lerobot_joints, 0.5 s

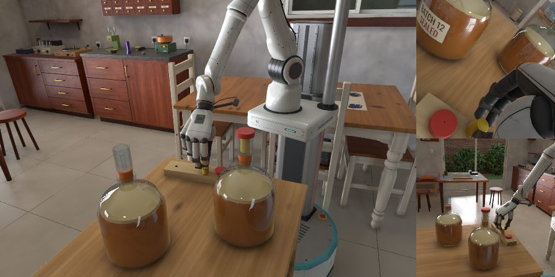R joints 22 17 135 85 32 -141, 522 -61 877, 3 1 -100, 91 41 3, 16, tips 22 48 176, 33 86 178, 9 86 178, -14 57 85, -30 57 77. Torso joints 563. Base. Camera 1199 583 1426, -66 -61 -43, -66 75 -4
{"j1.pos": 22.2, "j2.pos": 17.4, "j3.pos": 134.9, "j4.pos": 84.6, "j5.pos": 31.5, "j6.pos": -140.5, "grip.pos": 12, "thumb_x.pos": 21.6, "thumb_y.pos": 48.2, "thumb_z.pos": 176.1, "index_x.pos": 33.4, "index_y.pos": 86.2, "index_z.pos": 177.6, "middle_x.pos": 8.7, "middle_y.pos": 85.5, "middle_z.pos": 177.7, "ring_x.pos": -13.7, "ring_y.pos": 57.5, "ring_z.pos": 85.3, "little_x.pos": -30.0, "little_y.pos": 57.2, "little_z.pos": 77.0, "t1.pos": 563.2, "forward.pos": 0.0, "left.pos": 0.0, "turn_left.pos": 0.0}

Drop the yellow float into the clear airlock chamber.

{"j1.pos": 20.7, "j2.pos": 10.5, "j3.pos": 132.0, "j4.pos": 66.7, "j5.pos": 31.9, "j6.pos": -119.2, "grip.pos": 1, "thumb_x.pos": 22.4, "thumb_y.pos": 58.7, "thumb_z.pos": 173.3, "index_x.pos": 32.4, "index_y.pos": 80.3, "index_z.pos": 176.6, "middle_x.pos": 8.6, "middle_y.pos": 79.3, "middle_z.pos": 175.6, "ring_x.pos": -14.7, "ring_y.pos": 59.4, "ring_z.pos": 80.4, "little_x.pos": -30.2, "little_y.pos": 58.6, "little_z.pos": 72.9, "t1.pos": 563.2, "forward.pos": 0.0, "left.pos": 0.0, "turn_left.pos": 0.0}
